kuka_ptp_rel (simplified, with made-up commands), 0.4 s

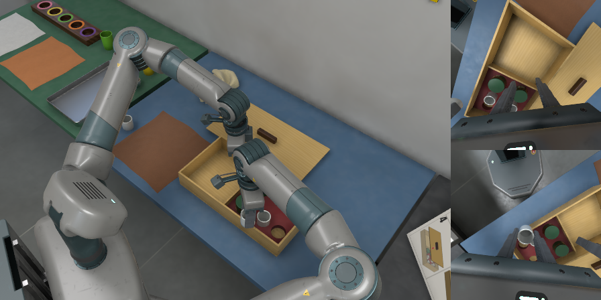R joints 114 15 -92 112 -66 86 -64, 453 19 141, -1 0 -100, 34 94 0, 41. L joints 123 43 -113 117 107 -77 36, 539 207 111, 9 -4 -100, 53 85 2, 54. Torso joints 526. Base. Camera 118 -486 1153, 30 56 -77, 88 -48 -1

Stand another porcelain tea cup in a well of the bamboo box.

R: PTP_REL {A1 -0.76, A2 1.89, A3 -3.56, A4 -6.84, A5 -1.58, A6 0.09, A7 5.39}
R: GRIP(32.8)
L: PTP_REL {A1 5.53, A2 15.01, A3 -2.56, A4 8.66, A5 -3.20, A6 -2.94, A7 -0.74}
